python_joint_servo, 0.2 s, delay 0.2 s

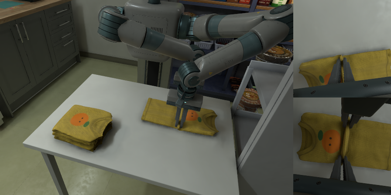R joints 103 -22 -103 95 -84 74 -65, 377 256 17, 9 0 -100, 0 -100 0, 8. L joints -60 138 45 119 104 -62 63, 500 255 17, -8 -1 -100, 0 -100 1, 9. Torso joints 599. Base. Camera 1128 258 612, -77 -19 -60, -28 96 5
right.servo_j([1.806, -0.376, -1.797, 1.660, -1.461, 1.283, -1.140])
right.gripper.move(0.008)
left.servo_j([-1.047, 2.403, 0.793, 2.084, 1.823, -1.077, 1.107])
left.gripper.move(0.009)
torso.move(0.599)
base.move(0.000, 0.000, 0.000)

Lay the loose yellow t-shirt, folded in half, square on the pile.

right.servo_j([1.828, -0.368, -1.769, 1.668, -1.441, 1.300, -1.143])
right.gripper.move(0.006)
left.servo_j([-1.013, 2.397, 0.800, 2.090, 1.855, -1.099, 1.104])
left.gripper.move(0.007)
